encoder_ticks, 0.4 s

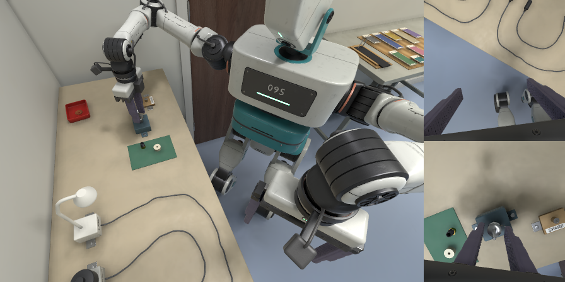R joints 51 103 -43 125 -78 92 -86, 293 -432 66, 0 0 -100, -92 -38 0, 40. L joints 121 29 -98 80 -64 102 -128, 485 151 215, 0 0 -100, 0 -100 0, 128. Torso joints 257. Base. Camera 658 76 654, -54 -29 -79, -51 86 4
2626,3223,1561,3475,1159,3094,1065,40,3427,2373,933,2960,1318,3204,596,128,257,0,0,2048

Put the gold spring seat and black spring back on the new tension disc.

2638,3207,1607,3461,1182,3150,1072,36,3427,2373,933,2960,1318,3204,596,128,257,0,0,2048
